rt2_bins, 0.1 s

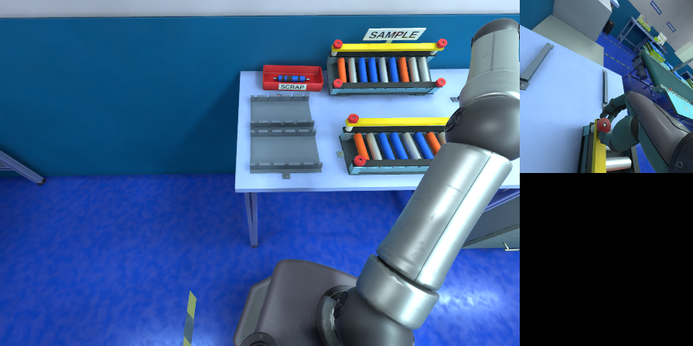R 697 -247 91, 0 0 -100, -1 -100 0, 20, tips 11 30 124, 24 64 125, 6 65 125, -11 43 56, -22 42 51. Base. Camera 9 177 574, 50 18 -85, 34 -94 0

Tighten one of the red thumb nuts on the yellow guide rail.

0 128 128 128 128 128 128 243 130 129 128 128 128 128 128 128 128 128 128 128 128 128 128 128 128 128
